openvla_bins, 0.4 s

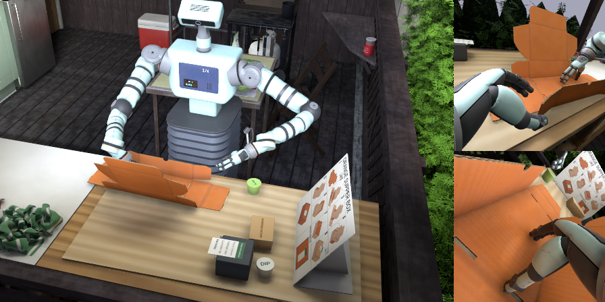R -349 131 1991, -1 84 55, 98 13 -17, 81, tips 12 -9 103, 18 89 104, 4 91 105. L -24 47 2000, -81 27 51, 35 -47 81, 46, tips 12 -11 104, 17 -69 106, 3 -70 105. Base. Camera 1263, 4 -83 -56

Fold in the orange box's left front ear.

128 128 128 128 128 128 225 129 127 127 128 128 128 128 127 128 133 130 138 130 114 139 139 128 128 128 128 129 128 128 130 128 128 128 128
